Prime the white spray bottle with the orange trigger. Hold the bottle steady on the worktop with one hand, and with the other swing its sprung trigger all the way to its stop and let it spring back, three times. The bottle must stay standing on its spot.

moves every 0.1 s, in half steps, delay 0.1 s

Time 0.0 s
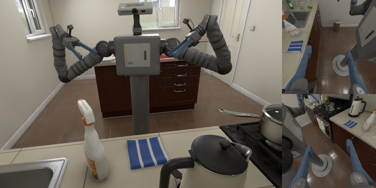C525 R418550505578552465460499408124e352595549 L539550485422562489498515599124e632578515

hold
R503504490500502500500 L494502490500498500500
R505512472501504502500 L484504475501494498500
R509522442503508505500 L466506448501488496500
R512534412504512507500 L448508422503482497500e486468449
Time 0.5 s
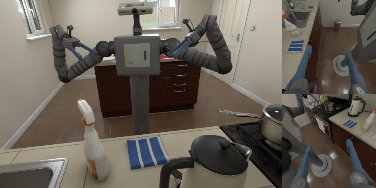C525 R419551503577553465459499409124e352595549 L537550483423562488496515599124e632577515

R516542389504516507500 L435512401503476497500e470474424
R518548375504518509500 L426514386502474499500e454484407
R519550369502520507500 L421514381502472499500e443490403
R520552367502522507500 L420514378502470501500e434494402
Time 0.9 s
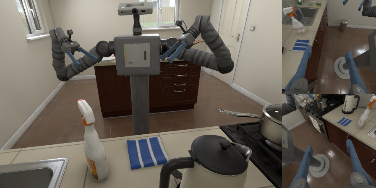C525 R421558484571558461452500412124e350591548 L526552467426565480484512598124e628572504

R520552367501522504500e501486455 L419512380502470501500e428496409
R520552367501522504500e508490444 L419512380501470502500e425500415
R522550365499522502500e517500436 L420512378503472505500
R522550365499522502500e524508430 L420514378503472505500
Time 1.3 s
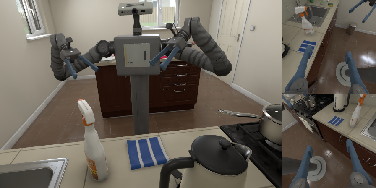C525 R425567462564561454442500419124e349587541 L513554446431565470468510594124e616570488

R522550365498520499500e534518426 L420514378502472507500
R520550365498520499500e540524426 L419514380500472508500
R522550365497520497500e548530426 L419514380499472510500
R523550363497522497500e554532427 L420514378499472510500
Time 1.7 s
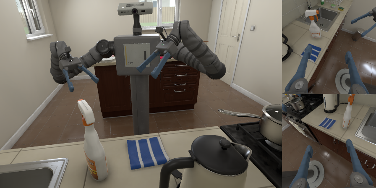C525 R428575439559562448433500425124e354589528 L499557426434564461454507589124e602571476

R522550365495522497500e559536431 L420514378497472510500
R520550365495522497474e563536434 L420512378497472512460
R522550365493520496500 L419514380496472514500
R523548363491520496500 L419514380495472513500e411504469
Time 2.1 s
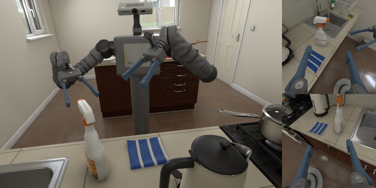C525 R432584417554560440425501434124e363594516 L485559406437560451441504580124e587572468

R522546374491520494500 L424512387495472513500e426486473
R519540385491518494500 L433510398493476513500e440478476
R515534409493516496500 L447508418495480511500e453480484
R512524431493512496500 L460506438496486509500e468482488
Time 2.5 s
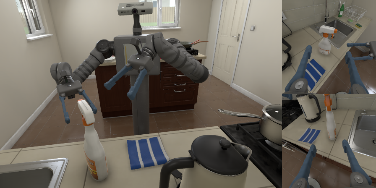C525 R435591398550556433419501441098e374599506 L474561389441556441430502572124e573570463

R505514456 L475504461e481486493
L488500482497496503500e493492496
R500502492 Le498498499
hold
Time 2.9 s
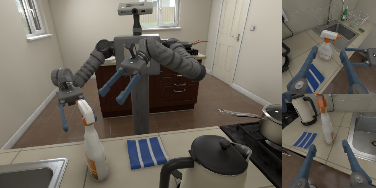C525 R436594389547553429417500445098e380602502 L469562381443552437426500567084e569567461

L500500500
hold
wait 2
R510512484 L492506492
R523526467498500499500 L484512481500498500500
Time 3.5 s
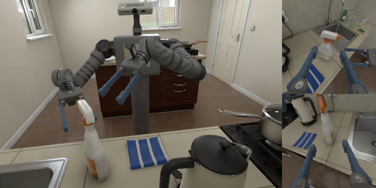C525 R436594388547553429416500445098e380602502 L469562381443552436426500567084e569568461

R540546440496500499500 L473524468
R551558424495500497500 L467530460
R557564416495498497500 L462534457
R557564414495498497500 L460536455500498500500
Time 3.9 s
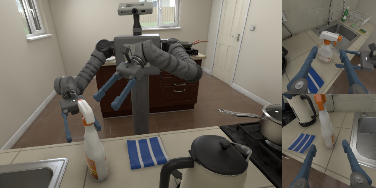C525 R442602378548551428417500445098e387604498 L464566376443552436425500566084e564568460

R551556422 L460536455e452498496
R544548435 L460536455e456490495
R533534451498502499500 L462534455e453488496
R523524467498502499460 L463532458499498502500
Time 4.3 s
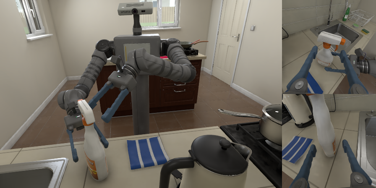C525 R451611366549549428417500444098e400604491 L457572368444552436425500566084e555568460

R513514481498502499460 L468528463
R504506491498502501460 L473524468
L479518476
R500500500500500500464 L486514482
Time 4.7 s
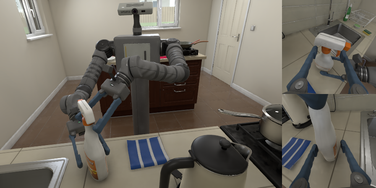C525 R453613362548548427417500444072e404603489 L452577362444552435424499565084e547567459

hold
hold
hold
hold
hold
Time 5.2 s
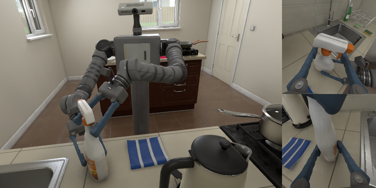C525 R453614362549548427417500444058e404603489 L451578360444552435424499565084e544567460

hold
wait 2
L500500500500500500460
L500500500500500500460
L498500499500500500460
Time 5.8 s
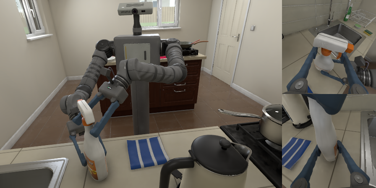C525 R453613362549548427417500444055e404603489 L451578360444551435424499565084e544567460

hold
L500500500500500500462
R500500500500500500504
hold
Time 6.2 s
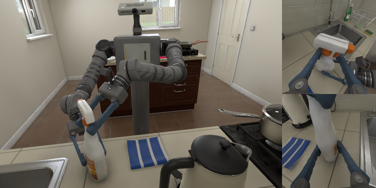C525 R453613362548548427417499445055e404603489 L451578360444551435424500565047e544567460

hold
hold
hold
L495498505
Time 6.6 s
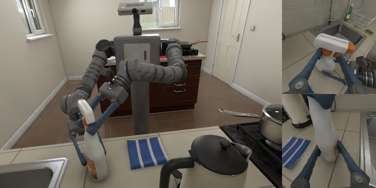C525 R453613362548549427417499444055e404603489 L451578359445551434424502565043e544567459

R502500499
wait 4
L495498505505500505529
hold
hold
